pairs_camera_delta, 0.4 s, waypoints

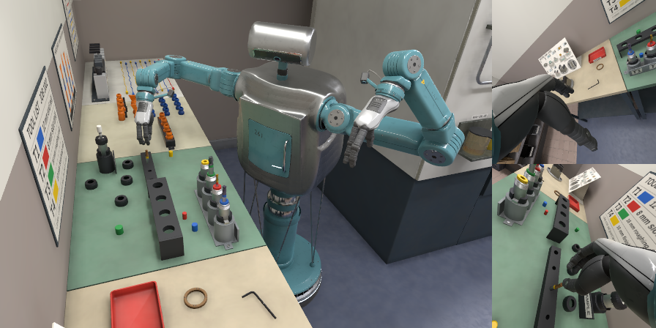R -362 -90 1315, -4 85 52, -11 51 -85, 20, tips 15 30 124, 24 64 125, 7 65 125. L 280 -32 881, -4 85 52, 65 -38 66, 96, tips 15 12 123, 21 -106 124, 4 -106 125. Base. Camera 1604, 4 -85 -52

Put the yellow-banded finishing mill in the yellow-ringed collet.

R: position x=-11 y=+22 z=+23 rotation rx=+0.2 ry=+0.0 rz=+0.2 grip=-1 thumb thumb_x=+0 thumb_y=+0 thumb_z=+0 index index_x=+0 index_y=+0 index_z=+0 middle middle_x=+0 middle_y=-1 middle_z=+0 | L: position x=+0 y=+0 z=+0 | base forward=+0 left=+0 turn_left=+0.0
